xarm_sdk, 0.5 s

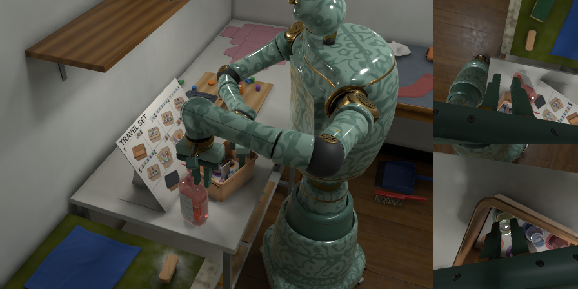R 324 -10 843, 0 1 -100, 16 99 0, 16. L 496 342 1116, -1 0 -100, 86 -52 -1, 18. Base. Camera 559 1159 1898, -10 -77 -63, -99 14 -2
right.set_servo_cartesian([324.1, -9.7, 842.5, 179.7, -0.2, 170.9])
right.set_gripper_position(123)
left.set_servo_cartesian([496.5, 341.8, 1115.8, -179.3, 0.2, 58.8])
left.set_gripper_position(141)
base.move(0.0, 0.0, 0.0)

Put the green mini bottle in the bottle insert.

right.set_servo_cartesian([323.6, -9.3, 842.1, 179.7, -0.2, 170.9])
right.set_gripper_position(231)
left.set_servo_cartesian([496.3, 341.6, 1116.0, -179.3, 0.2, 58.8])
base.move(0.2, -0.2, 0.0)
